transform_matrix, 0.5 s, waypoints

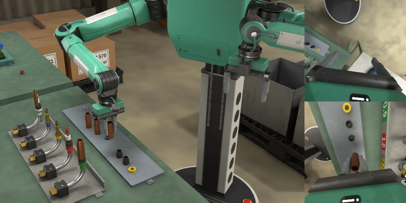R 521 -194 91, 0 1 -100, 91 -41 0, 24. L 426 282 331, 0 0 -100, 0 100 0, 110. Base. Camera 1501 606 884, -75 -47 -47, -52 85 -1
right matrix: 0.414 0.910 0.003 0.521 0.910 -0.414 0.006 -0.194 0.007 0.000 -1.000 0.091; gripper: 0.024
left matrix: -1.000 -0.001 -0.002 0.426 -0.001 1.000 0.001 0.282 0.002 0.001 -1.000 0.331; gripper: 0.110
base: 0.000 0.000 0.000

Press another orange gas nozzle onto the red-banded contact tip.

right matrix: -0.353 0.935 -0.001 0.582 0.935 0.353 -0.003 -0.215 -0.002 -0.002 -1.000 0.157; gripper: 0.000
left matrix: -1.000 -0.001 0.000 0.426 -0.001 1.000 0.001 0.282 0.000 0.001 -1.000 0.331
